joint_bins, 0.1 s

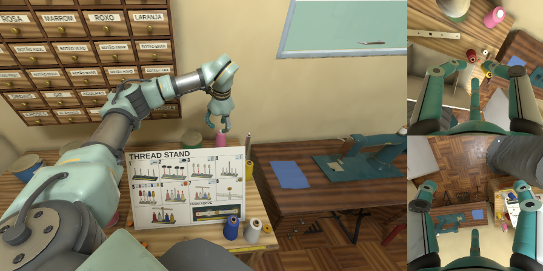R joints 155 56 -114 102 -110 149 76, 336 -338 1405, 0 0 -100, 0 100 0, 142, tips 0 -82 147, 71 41 147, -71 41 147. L joints 85 45 -74 90 -146 121 4, 583 304 1125, 18 8 -98, 98 6 18, 38, tips 0 26 146, 23 -13 146, -24 -14 147. Torso joints 490. Base. Camera 96 48 1535, 63 43 -65, 57 -82 0

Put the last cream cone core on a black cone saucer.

128 128 128 129 128 128 129 255 128 128 128 128 128 128 128 128 128 124 119 126 115 129 118 128 68 128 128 128 128 128 128 128 128 128 129 128 128 128
